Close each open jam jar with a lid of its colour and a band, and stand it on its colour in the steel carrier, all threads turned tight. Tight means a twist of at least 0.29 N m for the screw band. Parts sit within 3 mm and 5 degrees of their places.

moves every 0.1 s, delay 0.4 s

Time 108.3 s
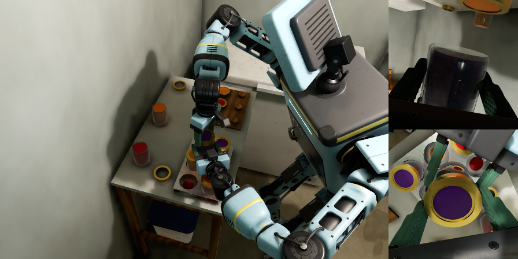C548 R512704423500600500440500420070e528636497 L511718426474521594404500473067e568686313

R500500500499533501500
R500500500500520501500e505493497
R500500500500508500500
R500500500
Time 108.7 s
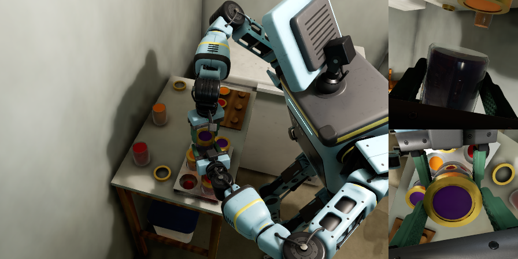C548 R512704424500600500406500466071e530632496 L511717426474520594404500473067e568686313

hold
L499499500500498500533
R500500500500502501500
R500500500500503501500
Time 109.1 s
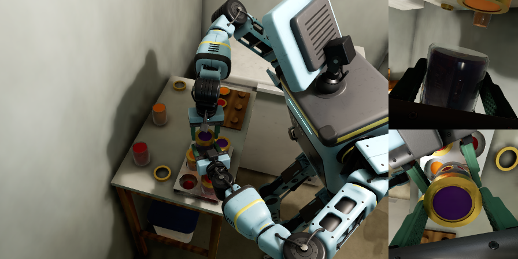C548 R512704424501600500401501488069e532630495 L510718426472520594404500472067e568687313

R500498499500500500500
R500498502500497500500 L501501497
R500503515500492500500 L505500485
R499508531500486500500e499505530 L510500470
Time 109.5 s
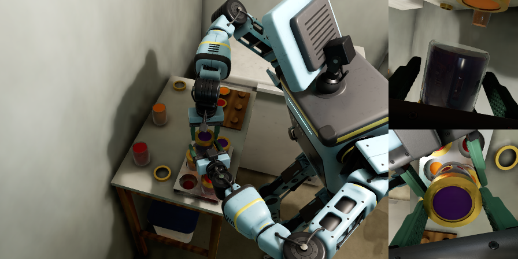C548 R512705424500600500400500490069e532630495 L510717426471520594404500471091e568686313

R497514547500480500500e498514546 L514500456
R496520556500477500500e497525557 L517500448500501500500
R497530552501479499500 L518501446
R498537542501483500500 L518500445500502500500
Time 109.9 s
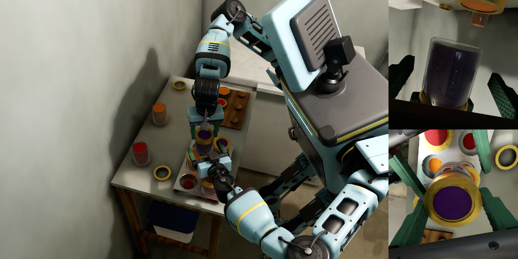C548 R512706428500600500402500483069e532630497 L511717422471520593405500470100e570686311

R499539522500490500500 L518501445
R500534506 L518500444500502500500
R501520500 L519500444500503500500
R501505499 L518500447
